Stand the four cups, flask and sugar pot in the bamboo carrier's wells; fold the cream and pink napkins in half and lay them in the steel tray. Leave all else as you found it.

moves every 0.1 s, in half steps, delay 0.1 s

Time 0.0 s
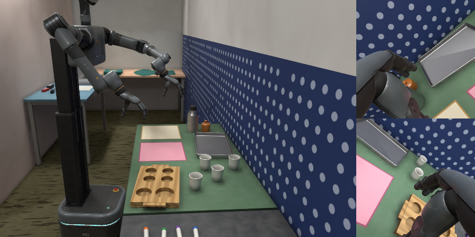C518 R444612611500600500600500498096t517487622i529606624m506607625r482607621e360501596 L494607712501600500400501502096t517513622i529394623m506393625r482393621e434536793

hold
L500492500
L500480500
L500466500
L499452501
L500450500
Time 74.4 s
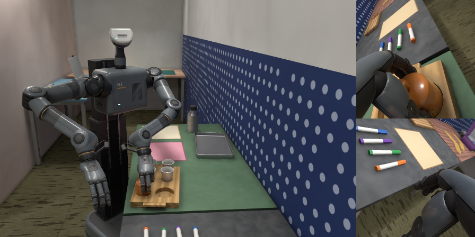C518 R431651483500600500555500417096t517487622i529606623m506607625r482607621e345577552 L467669528500600500468500595059t517494624i527418625m506419625r486457557e495609635

L500508500e501496499
L501508501
L501508501
L500508500
L500508500
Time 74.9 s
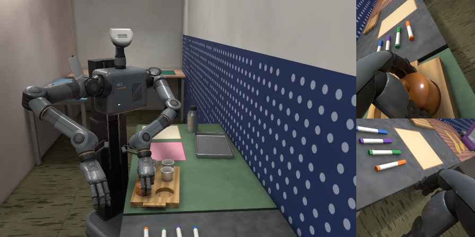C518 R431651483500600500555500417096t517487622i529606623m506607625r482607621e345577552 L467672528500600500468500595059t517494624i527418625m506419625r486457557e494609634

L499508501
L499508501
L500498500
hold
hold
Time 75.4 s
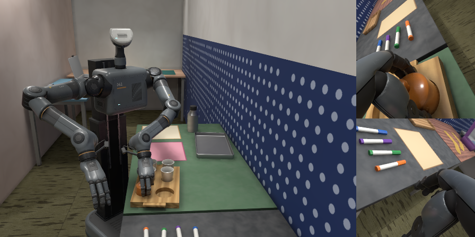C518 R431651483500600500555500417096t517487622i529606623m506607625r482607621e345577552 L467672528500600500468500595059t516494624i527418625m506419625r486457557e494610634

hold
Lt503475498
hold
L500500500t503479499i499511499m500510498
Lt500491500i500504500m500504499
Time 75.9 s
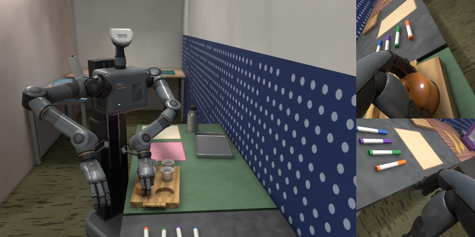C518 R431651483500600500555500417096t517487622i529606623m506607625r482607621e345577552 L467672528500600500468500595059t517494624i527418625m506419625r486457557e494610634

L500498503t499500500i500499500m500499500
Lt499501500
Lt499501500i500498500m500498500
Lt500502500i500498500m500498500
Lt500504500i500495500m500495500
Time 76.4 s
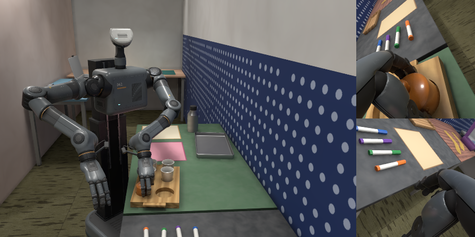C518 R431651483500600500555500417096t517487622i529606623m506607625r482607621e345577552 L467672528500600500468500595064t517497624i527416625m506417625r486457557e494610635

Lt500507500i501491500m500490500r500502504
Lt500504500r500501505
Lt500499500r500501505
L500488500r500501505
L500472500r500501505
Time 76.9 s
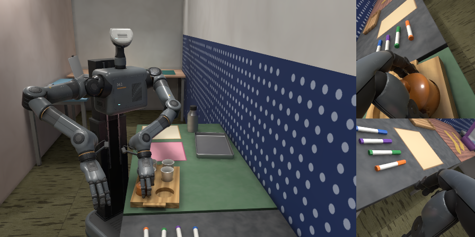C518 R431651483500600500555500417096t517487622i529606623m506607625r482607621e345577552 L467672528500600500468500595078t517501624i528407625m506407625r487458562e494610635

L500450500r500501504
L501432501
L510424510
L520426522t500499500m500502500e543474513
L538440539m500501500e557480530
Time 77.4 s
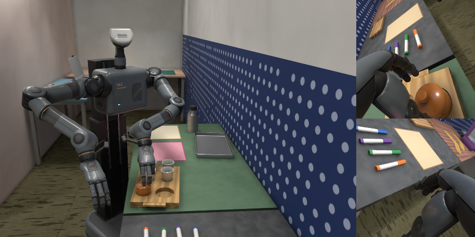C518 R431652483500600500555500417096t517487622i529606623m506607625r482607621e345577552 L468656529500600500468500595076t517500624i528407625m506406625r487460567e499606635

L553460557500502500500t501487501i500506501m500507500r500500499e566494550
L564476570t500497500i500503500m500503500r500500501e569500564
L569480575501502501500t500492500i500503500m500505500r500500499
L571482576t500504499i500497499m500499500r500500501
L571484574503502500500i500500499
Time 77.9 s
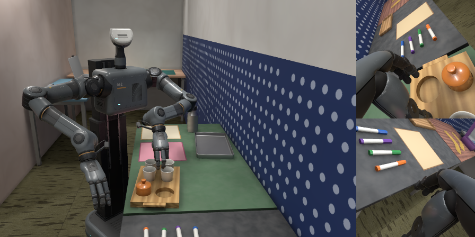C518 R431651483500600500555500417096t517487622i529606623m506607625r482607621e345577552 L484646546500600499470501595064t517492624i527411625m506412625r487460566e516604649

L569484575503504500500
L569484575i500501500e547484587
L569484575500502500500
L571484576
L571484576501502501500
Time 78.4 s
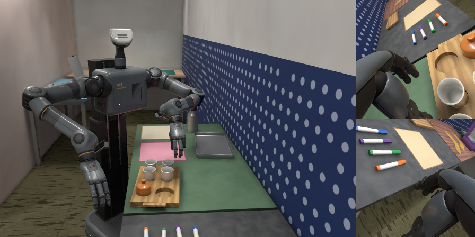C518 R431651483500600500555500417096t517487622i529606623m506607625r482607621e345577552 L503641566501600499472501596069t517496623i527410625m506411625r487460567e529601672

L571482574
L571482574501502501500e514464589
L569482575e509456589
L569482575500502500500e502454588
L569482575501504499500
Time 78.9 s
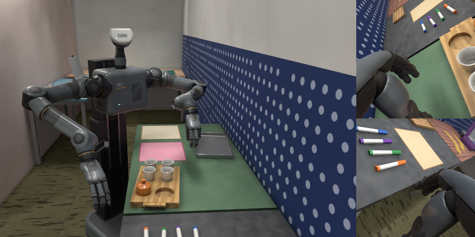C518 R431651483500600500555500417096t517487622i529606623m506607625r482607621e345577552 L522636587500600500474500596069t517496623i527411625m506411625r487460567e534593697

L569482575
L569482572501502501500
L563484567
L558486561500502500500
L543488547
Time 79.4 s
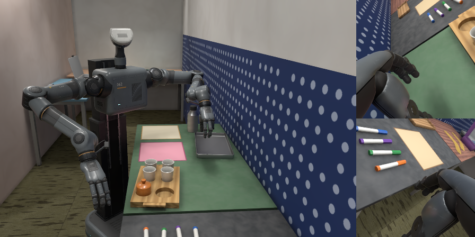C518 R431651483500600500555500417096t517487622i529606623m506607625r482607621e345577552 L540632606500600500476500597069t517496623i527411625m506411625r487460567e531579719

L530492532
L516496518
hold
hold
hold
B500500504
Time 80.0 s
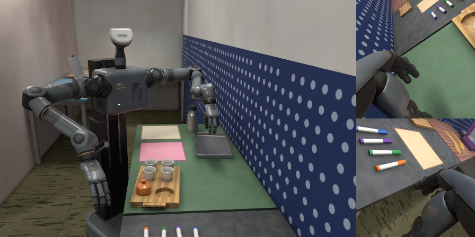C518 R431651483500600500555500417096t517487622i529606623m506607625r482607621e345577552 L546630612500600500477500597069t517496623i527411625m506411625r487460567e528573725

B500500512
B500500523
B500500535
R504498501 L503500503 B500500544
B500500552
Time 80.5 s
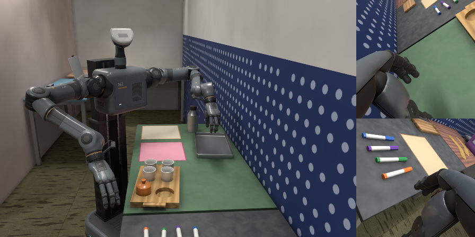C518 R441652484500600500560500420096t517487622i529606623m506607625r482607621e352577549 L549630620500600500471500596069t517496623i527411625m506411625r487460567e525573732

L501500504 B500500558
R501500501 B500500564
B500500570
B500500575
B500500579
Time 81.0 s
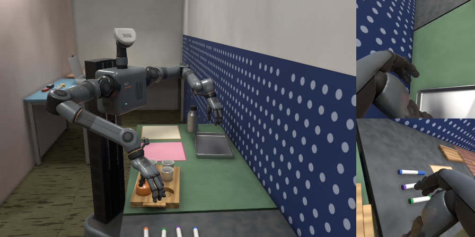C518 R482651496500600500576500435096t517487622i529606623m506607625r482607621e380577538 L556630653500600500450500587069t517496623i527411625m506411625r487460567e507573756

B500500581
B500500582
B500500581
B500500578
B500500574
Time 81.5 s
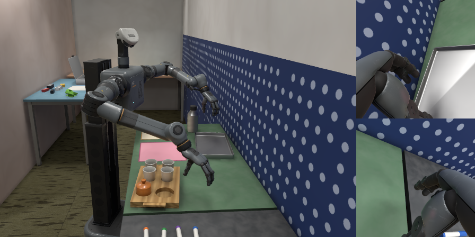C518 R529651525500600500592500461096t517487622i529606623m506607625r482607621e420577535 L553630697500600500427500568069t517496623i527411625m506411625r487460567e475573781

B500500569
B500500563
B500500556
B500500548
R499500499 B500500540
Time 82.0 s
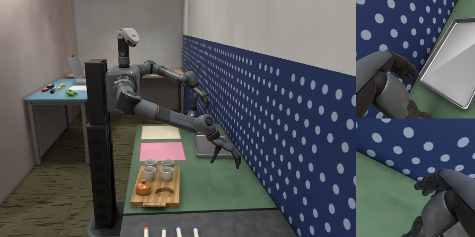C518 R561651560500600500599500486096t517487622i529606623m506607625r482607621e453577542 L540630732500600500412500547069t517496623i527411625m506411625r487460567e444573793

L500500497 B500500530
B500500520
R499500496 B500500510
L503498497
hold
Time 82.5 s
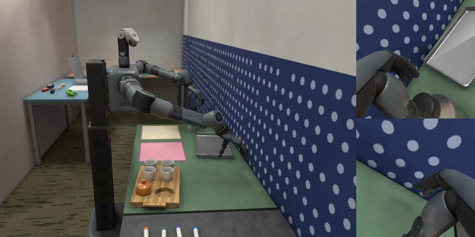C518 R571651576500600500600500496096t517487622i529606623m506607625r482607621e465577547 L533630745500600500407500538069t517496623i527411625m506411625r487460567e431573796

hold
hold
hold
L493506510
L486514517
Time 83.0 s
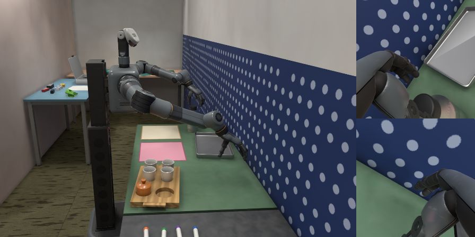C518 R571651576500600500600500496096t517487622i529606623m506607625r482607621e465577547 L533630744500600500407500538069t517496623i527411625m506411625r487460567e432574796

L486526517
L490538513t500496500i500503500m500503500
L496540507t500494500i500505500m500505500
L499532501t500494500i500505500m500505500
L500518500t500495500i500505500m500505500
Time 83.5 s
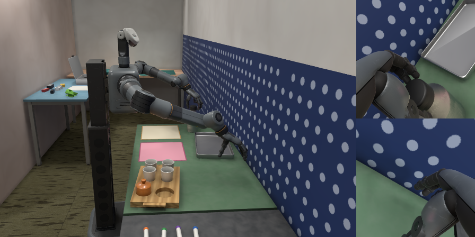C518 R571651576500600500600500496096t517487622i529606623m506607625r482607621e465577547 L531638748500600500407500538061t517492623i527414625m506414625r487460567e429574796

Lt500495500i500505500m500505500
Lt500496500i500505500m500505500
Lt500496500i500505500m500505500
Lt500496500i500505500m500505500
Lt500501500i500505500m500505500
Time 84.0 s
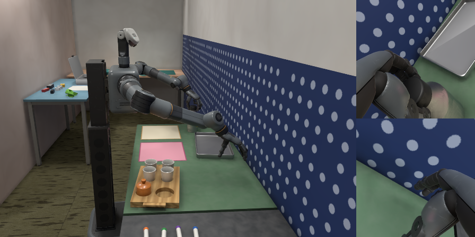C518 R571651576500600500600500496096t517487622i529606623m506607625r482607621e465577547 L531640748500600500407500538048t517486623i526422625m506422625r487460567e429575796

Li500505500m500505500
Li500499500m500505500
Lt500499500i500501500m500501500
Lt501484498i499507499m500505498r500500498
Lt502469494i499515497m500512496r500500497
Lt503460489i498520495m500518493r500500497
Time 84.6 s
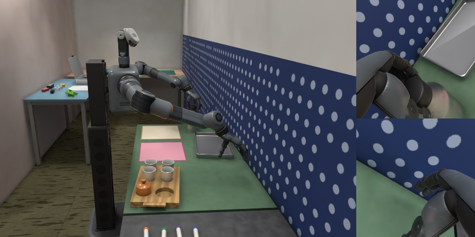C518 R571651575500600500600500496096t517487622i529606623m506607625r482607621e465577547 L531640748500600500407500538044t517486623i526425625m506426625r487460567e429575796

Lt503462489r500500497
Lt504461488i498522494m500521493r500500497
Lr500500497
Lr500500497
hold
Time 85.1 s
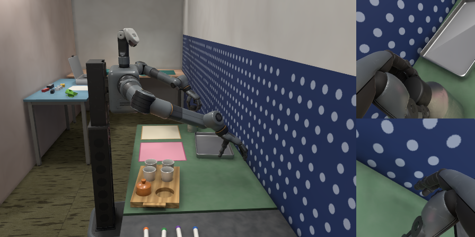C518 R571651575500600500600500496096t517487622i529606623m506607625r482607621e465577547 L531640748500600500407500538041t516484624i526426625m506427625r487460562e429575796

L499498499r500499497
L500484500
L500466500
L503442494r500499498
L505430486
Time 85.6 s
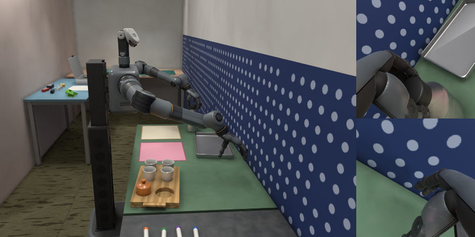C518 R571651576500600500600500496096t517487622i529606623m506607625r482607621e465577547 L531637748500600500407500538041t516484624i526426625m506427625r487459558e429574797

L512438464500496500500
L520460442500494500500
L532480420500494500500
L539494404500492500500
L539500399500490500500e590546470
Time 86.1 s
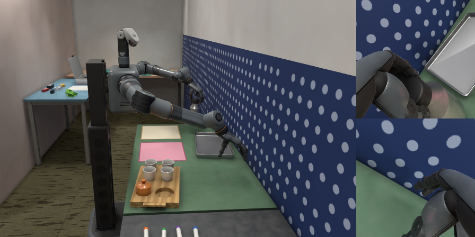C518 R571651576500600500600500496096t517487622i529606623m506607625r482607621e465577547 L535624736500600500406500535041t516484624i526426625m506427625r487458556e437576795

L539498396500492500500
L538496397500492500500
L538498397500492500500
L538498397500492497500
L538498397500492497500
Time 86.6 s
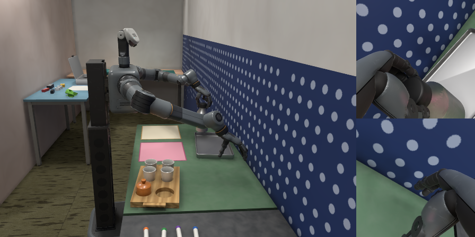C518 R571651575500600500600500496096t517487622i529606623m506607625r482607621e465577547 L546625708499600500404499526041t516484624i526426625m506427625r487458556e463588783

L536498399500490500500
L538498397500490500500e571504415
L539498399499492499500e562494415
L538498400499492499500
L538498400500492497500
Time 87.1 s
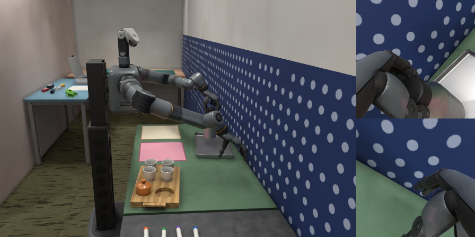C518 R571651575500600500600500496096t517487622i529606623m506607625r482607621e465577547 L557625680499600500402499518041t516484624i526426625m506427625r487458556e483590760

L538498400500492497500
L536498407500492500500t506461487r500499500
L532496417499492499500
L523496439499494499500
L515498462
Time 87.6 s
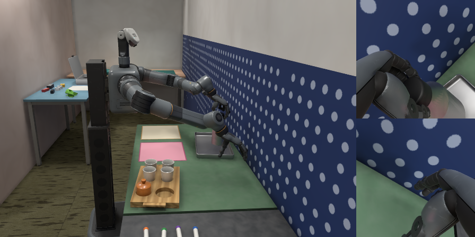C518 R571652575500600500600500496096t517487622i529606623m506607625r482607621e465577547 L567625654499600500401499510041t518484624i526426625m506427625r486457556e493588733

L508498483499498499500
hold
hold
hold
hold
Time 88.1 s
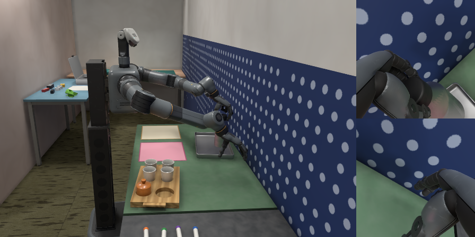C518 R571651576500600500600500496096t517487622i529606623m506607625r482607621e465577547 L569625648500600500400500508041t518484624i526426625m506427625r486457556e494587726

hold
B500500498
B500500491
B500500480
R497500497 Lt503461487 B500500468
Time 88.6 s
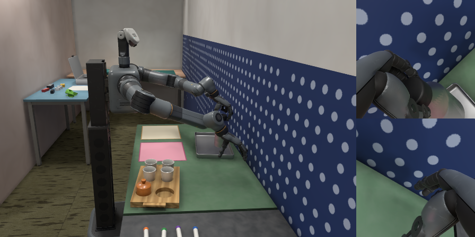C518 R570651574500600500600500495096t517487622i529606623m506607625r482607621e464577546 L569625648500600500400500509041t518484624i526426625m506427625r486457556e494587726

L497496494 B500500458
Le501494499 B500500450
R497498497 B500500443
B500500437
B500500431
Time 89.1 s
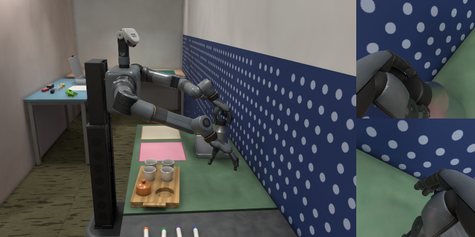C518 R553652549500600500598500479096t517487622i529606623m506607625r482607621e444576539 L564625622500600500403500525041t517484624i526426625m506427625r486457556e503587712

L499496499 B500500426
L497498497 B500500422
B500500419
R497498500 B500500419
B500500420
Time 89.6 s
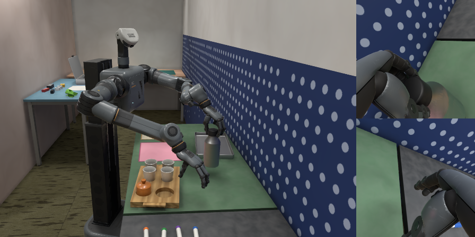C518 R515652514500600500588500453096t517487622i529606623m506607625r482607621e407576535 L545625581500600500414500551041t517484623i526426625m506427625r486457556e512587684

B500500423
B500500426
B500500431
B500500437
L500496503 B500500444
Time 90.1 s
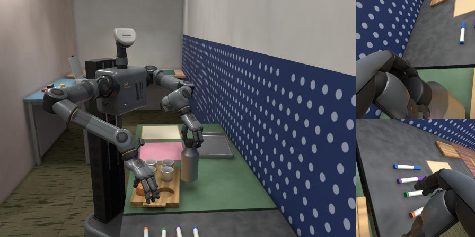C518 R468651491500600500571500430096t517487622i529606623m506607625r482607621e370576541 L516625546500600500432500573041t517484623i526426625m506427625r486457556e513587654

R503498503 B500500452
L503496503 B500500461
B500500471
B500500480
R503500503 L503498503 B500500491
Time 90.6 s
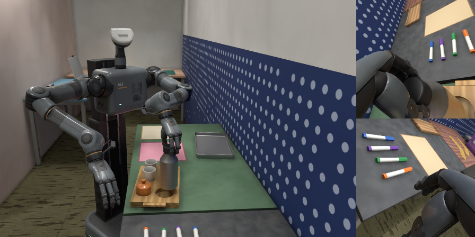C518 R437651484500600500558500419096t517487622i529606623m506607625r482607621e349576550 L494625530500600500445500584041t517484623i526426625m506427625r486457556e509587637

R504500501
R504498501
hold
hold
L499496501
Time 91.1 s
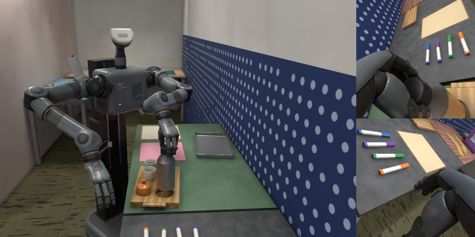C518 R435651483500600500557500418096t517487622i529606623m506607625r482607621e348577551 L492625529500600500447500585041t517484623i526426625m506427625r486457556e509587636

hold
hold
L496506499
L491514497
L491518497
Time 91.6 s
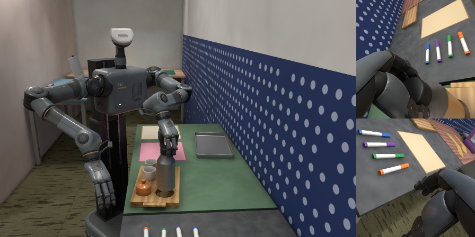C518 R435651483500600500557500418096t517487622i529606623m506607625r482607621e348577551 L491626529500600500447500585041t517484623i526426625m506427625r486457556e509587636

L496518499
L499510501
hold
hold
hold
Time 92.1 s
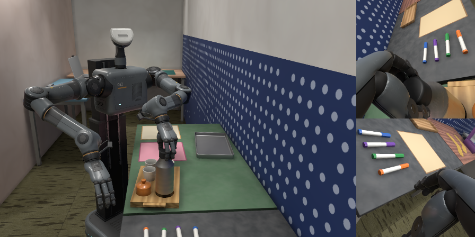C518 R435651483500600500557500418096t517487622i529606623m506607625r482607621e348577551 L491630528500600500447500585041t517484623i526426625m506427625r486457556e508589636

hold
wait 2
L500498503
L500502503
L500506503
L501508501
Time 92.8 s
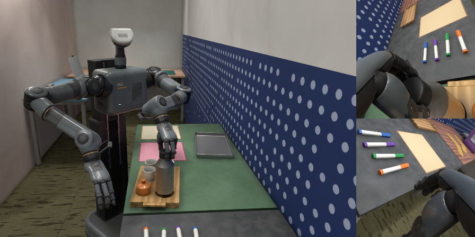C518 R435651483500600500557500418096t517487622i529606623m506607625r482607621e348577551 L491630528500600500447500585041t517484623i526426625m506427625r486457556e508589636

L500508500
L499508501
L499506501
L499506501
L500508500
